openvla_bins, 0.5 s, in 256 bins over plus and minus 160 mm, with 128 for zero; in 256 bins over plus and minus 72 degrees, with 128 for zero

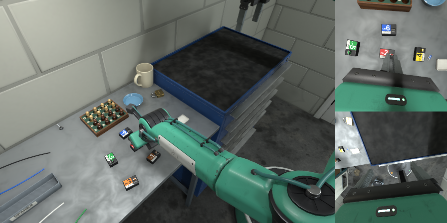R 290 -323 740, -2 69 72, 70 -50 51, 110. L -95 110 742, -30 37 88, 79 -42 45, 10. Camera 1545, 3 -69 -72

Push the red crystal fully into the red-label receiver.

128 128 128 128 128 128 255 127 128 128 104 139 113 14
